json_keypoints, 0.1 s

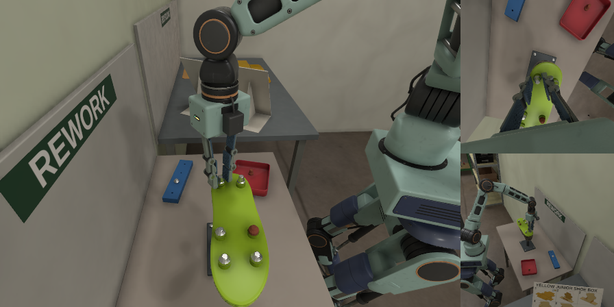R 468 231 233, 0 0 -100, -61 -79 0, 26. Base. Camera 345 608 576, 21 -78 -58, -96 -28 2
{"arm": {"points": [467.8, 231.0, 353.1, 481.6, 249.3, 233.1, 453.6, 213.3, 233.1]}, "base": [0.0, 0.0, 0.000]}

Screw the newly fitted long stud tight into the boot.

{"arm": {"points": [467.7, 231.2, 352.9, 479.9, 250.5, 232.9, 454.9, 212.4, 232.9]}, "base": [-0.1, 0.0, 0.000]}
